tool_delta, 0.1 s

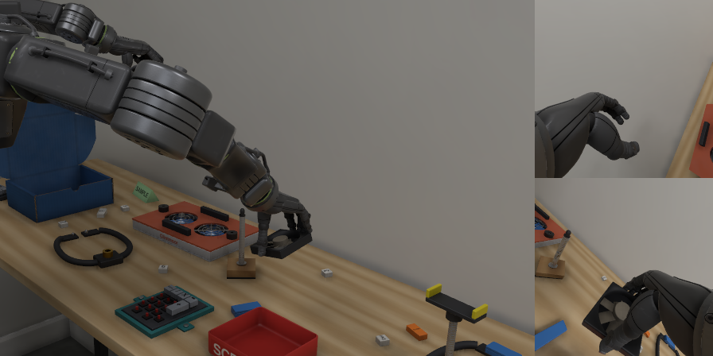R 36 471 1086, 10 99 12, 66 -16 73, 77, tips 12 -9 104, 18 81 106, 3 80 105, -10 79 102, -23 79 90. L -271 267 1539, 32 91 25, -88 38 -28, 37, tips 12 -15 104, 20 -64 105, 5 -64 106, -8 -34 56, -18 -33 50. Base. Camera 629, 1 31 95, 100 -3 0

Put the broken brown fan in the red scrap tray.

R471446500493485498484t498517503i500496501m501493500r501496500l500498501 L500500500500500500501t500500500i500500500m500500500r500500500l500500500 B500500500
